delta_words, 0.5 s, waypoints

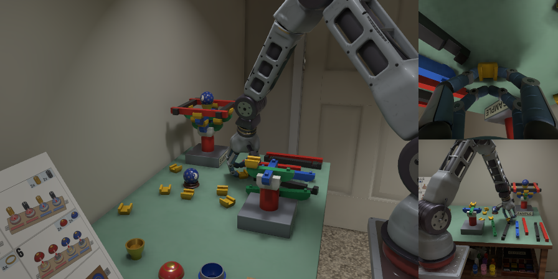R 98 457 1049, -8 95 30, -97 0 -24, 26, tips 18 -21 146, 18 21 146, -18 6 141, -18 -6 141. Base. Camera 1263, -1 32 95, 100 2 0

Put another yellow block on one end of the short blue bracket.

R right 9 up 49 near 29 cw 5 close 14t500518493i500475490m500493497r500507497 B500500500
